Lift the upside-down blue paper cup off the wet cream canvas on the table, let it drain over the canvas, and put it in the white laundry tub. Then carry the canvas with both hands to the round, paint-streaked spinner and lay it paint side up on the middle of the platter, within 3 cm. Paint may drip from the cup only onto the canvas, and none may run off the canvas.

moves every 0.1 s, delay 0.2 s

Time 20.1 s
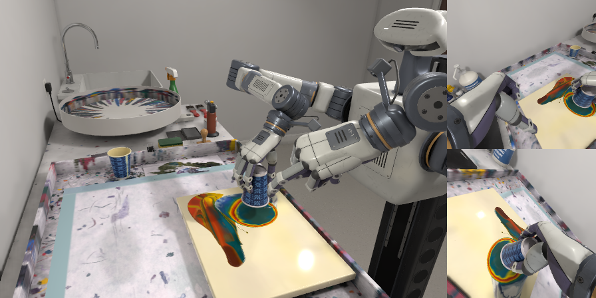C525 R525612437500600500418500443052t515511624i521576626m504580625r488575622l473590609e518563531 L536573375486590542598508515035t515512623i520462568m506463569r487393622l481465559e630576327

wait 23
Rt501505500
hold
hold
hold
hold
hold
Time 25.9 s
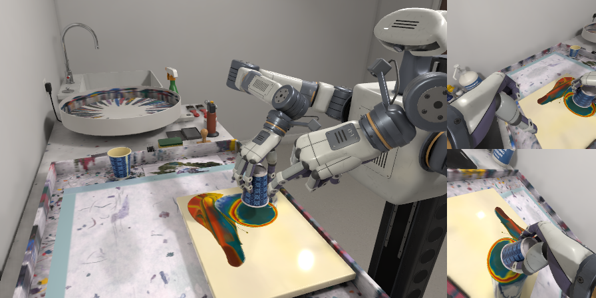C525 R525612437500600500418500443052t515511625i521576626m504580625r487575621l472590609e518563531 L536573375486590542598508515035t515512623i520462568m506463569r487393622l481465559e630576327

hold
hold
Rr500498499
hold
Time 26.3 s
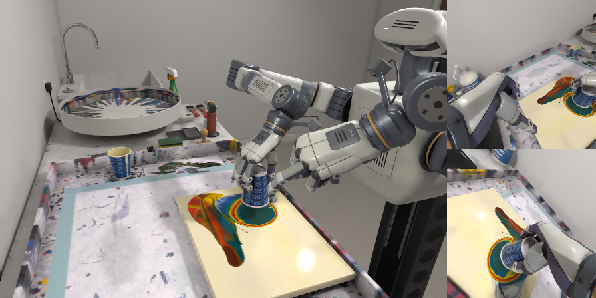C525 R525612437500600500418500443052t515511625i521576626m504580625r487575622l472590609e518563531 L536573375486590542598508515035t515512623i520462568m506463569r487393622l481465559e630576327

hold
hold
hold
hold
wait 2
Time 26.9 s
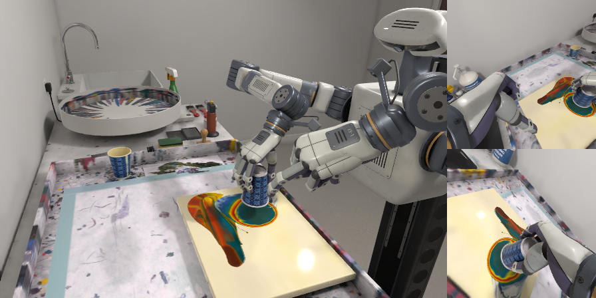C525 R525612437500600500418500443052t515511625i521576626m504580625r487575621l472590609e518563531 L536573375486590542598508515035t515512623i520462568m506463569r487393622l481465559e630576327

hold
hold
hold
hold
hold
hold
hold
hold
hold
Rt501505500r501500500
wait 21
Rt499505499r499500500
hold
hold
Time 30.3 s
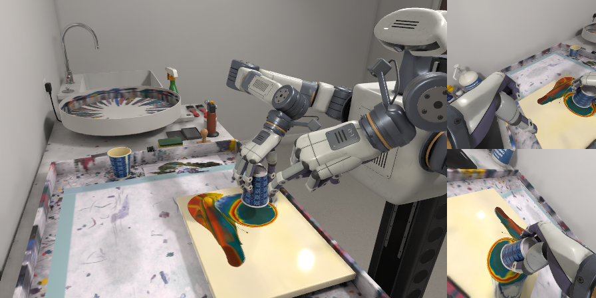C525 R525612437500600500418500443052t515511625i521576626m504580625r488575621l472590609e518563531 L536573375486590542598508515035t515512623i520462568m506463569r487393622l481465559e630576327

hold
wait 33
Rt501505500
hold
hold
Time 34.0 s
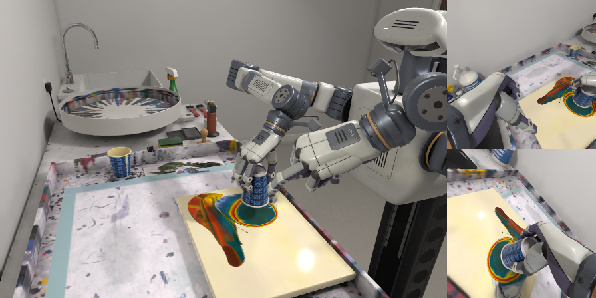C525 R525612437500600500418500443052t515511624i521576626m504580625r487575622l472590609e518563531 L536573375486590542598508515035t515512623i520462568m506463569r487393622l481465559e630576327

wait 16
Rt499504500
hold
hold
hold
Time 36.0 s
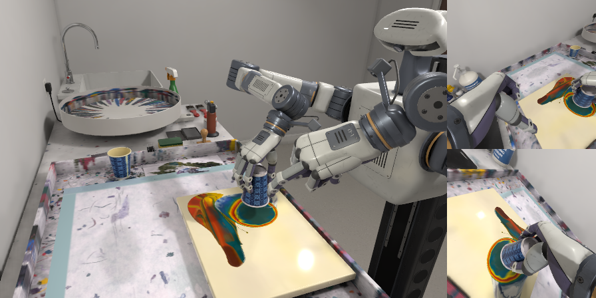C525 R525612437500600500418500443052t515511624i521576626m504580625r487575622l472590609e518563531 L536573375486590542598508515035t515512623i520462568m506463569r487393622l481465559e630576327

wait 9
Rt501505500
hold
hold
hold
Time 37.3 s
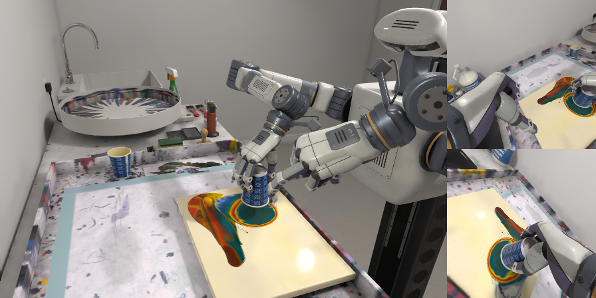C525 R525612437500600500418500443052t515511624i521576626m504580625r487575622l472590609e518563531 L536573375486590542598508515035t515512623i520462568m506463569r487393622l481465559e630576327

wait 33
Rt499505500
hold
hold
hold
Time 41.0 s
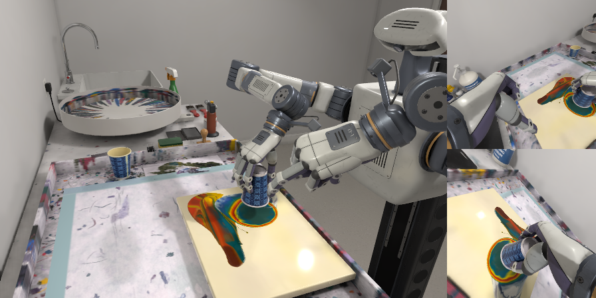C525 R525612437500600500418500443052t515511624i521576626m504580625r487575622l472590609e518563531 L536573375486590542598508515035t515512623i520462568m506463569r487393622l481465559e630576327

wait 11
Rt501505500
hold
hold
hold
hold
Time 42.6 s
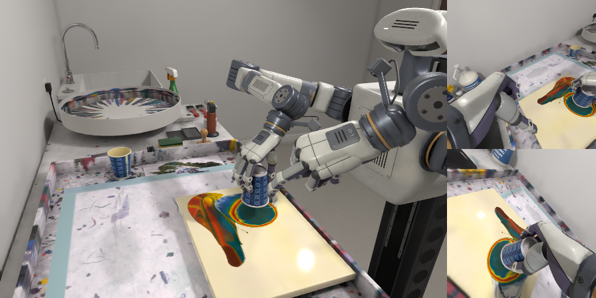C525 R525612437500600500418500443052t515511625i521576626m504580625r487575622l472590609e518563531 L536573375486590542598508515035t515512623i520462568m506463569r487393622l481465559e630576327

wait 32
R501490502e503490503
R501478504e505485505
R501464508500501500500 L501500500
R499455513500502500500
